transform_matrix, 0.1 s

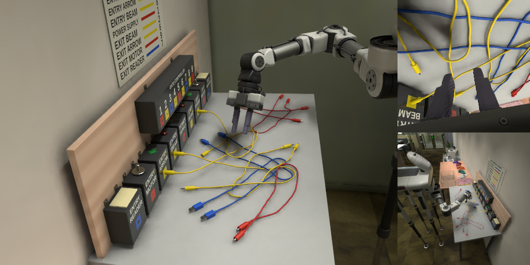R 664 13 92, 14 50 -85, -96 28 0, 28. Base. Camera 516 1052 643, 24 -85 -47, -97 -23 -8
matrix: -0.239 -0.960 0.145 0.664 -0.821 0.280 0.498 0.013 -0.519 0.000 -0.855 0.092; gripper: 0.028
base: 0.000 0.000 0.000

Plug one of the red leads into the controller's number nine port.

matrix: 0.016 -1.000 -0.015 0.636 -0.854 -0.021 0.520 -0.026 -0.520 0.004 -0.854 0.092
